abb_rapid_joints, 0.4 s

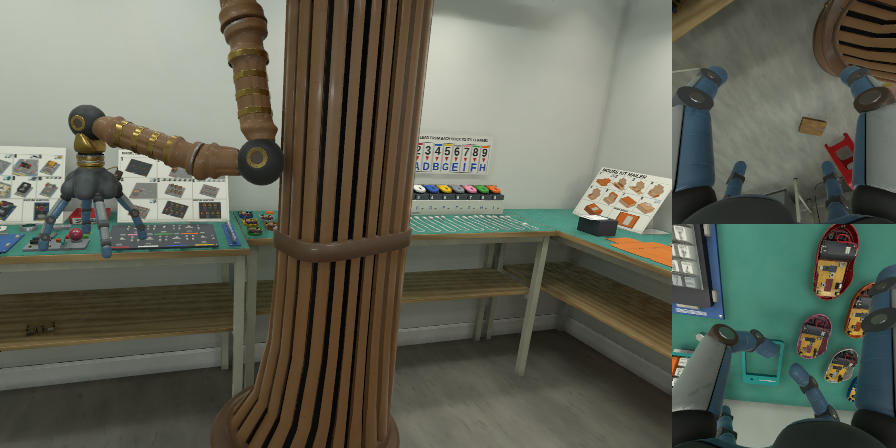R joints 22 3 -12 98 0 -101 -43, 551 -329 866, 0 -1 -100, 84 55 -1, 30, tips 0 -25 163, 142 0 161, 0 25 163, -146 0 158. L joints 11 -25 41 124 17 -104 45, 199 538 915, 0 0 -100, 0 -100 0, 195, tips 0 110 179, 110 0 179, 0 -110 179, -110 0 179. Torso joints 580. Base. Camera -1024 770 1276, 75 -61 -25, -62 -79 7
T_ROB_R: MoveAbsJ [21.7,3.1,-11.8,97.7,0.3,-100.8,-43.2], vmax, fine, tool0;
T_ROB_R: g_MoveTo 30.3;
T_ROB_R: Set_thumb [0.0,-25.1,163.2];
T_ROB_R: Set_index [142.2,0.0,160.9];
T_ROB_R: Set_middle [-0.5,24.8,163.3];
T_ROB_R: Set_ring [-146.0,0.0,157.5];
T_ROB_L: MoveAbsJ [10.8,-25.0,41.2,123.6,16.5,-103.7,44.8], vmax, fine, tool0;
T_ROB_L: g_MoveTo 195.4;
T_ROB_L: Set_thumb [0.0,109.8,178.8];
T_ROB_L: Set_index [109.8,0.0,178.8];
T_ROB_L: Set_middle [0.0,-109.8,178.8];
T_ROB_L: Set_ring [-109.8,0.0,178.8];
Set_torso [580.1];
Set_base [0.0,0.0,0.0];

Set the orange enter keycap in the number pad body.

T_ROB_R: MoveAbsJ [13.7,10.5,-16.8,87.0,2.8,-96.8,-33.4], vmax, fine, tool0;
T_ROB_R: g_MoveTo 30.1;
T_ROB_R: Set_index [146.2,0.0,157.2];
T_ROB_R: Set_middle [-0.4,25.1,163.6];
T_ROB_R: Set_ring [-146.3,0.0,157.0];
T_ROB_L: MoveAbsJ [10.9,-25.0,41.2,123.6,16.6,-103.6,44.7], vmax, fine, tool0;
Set_base [-0.1,-0.1,0.0];
